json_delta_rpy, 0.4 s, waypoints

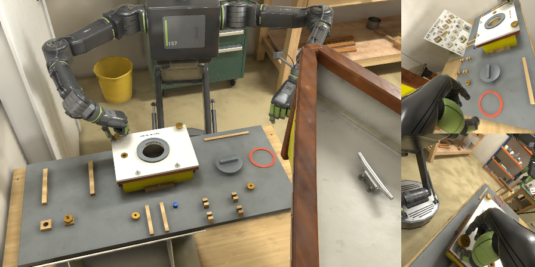R 484 -259 132, 0 1 -100, -34 94 1, 15, tips 15 26 124, 15 69 125, 6 43 74, -10 40 66, -21 39 60. L 498 295 190, 1 0 -100, -68 73 -1, 22, tips 15 -21 124, 15 -73 125, 7 -43 74, -10 -40 66, -21 -39 60. Base. Camera 1475 -74 1095, -71 7 -70, 10 100 1

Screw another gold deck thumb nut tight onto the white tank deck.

{"right": {"position": {"x": 0.3, "y": -0.1, "z": -0.2}, "rotation": {"roll": -0.6, "pitch": 0.1, "yaw": 10.5}, "grip": 0.13, "thumb": {"thumb_x": 0.2, "thumb_y": -0.2, "thumb_z": -0.1}, "index": {"index_x": 0.1, "index_y": -6.2, "index_z": 0.0}, "middle": {"middle_x": -0.2, "middle_y": 0.5, "middle_z": -0.3}, "ring": {"ring_x": 0.0, "ring_y": -0.2, "ring_z": 0.2}, "little": {"little_x": 0.2, "little_y": 0.0, "little_z": 0.1}}, "left": {"position": {"x": -0.4, "y": 0.4, "z": 0.3}, "rotation": {"roll": -0.1, "pitch": 0.0, "yaw": 0.0}, "thumb": {"thumb_x": -0.3, "thumb_y": 0.6, "thumb_z": 0.0}, "index": {"index_x": 0.0, "index_y": 0.4, "index_z": 0.0}, "middle": {"middle_x": 0.0, "middle_y": -0.1, "middle_z": 0.2}, "ring": {"ring_x": 0.0, "ring_y": -0.5, "ring_z": -0.6}, "little": {"little_x": 0.2, "little_y": 0.0, "little_z": 0.1}}}
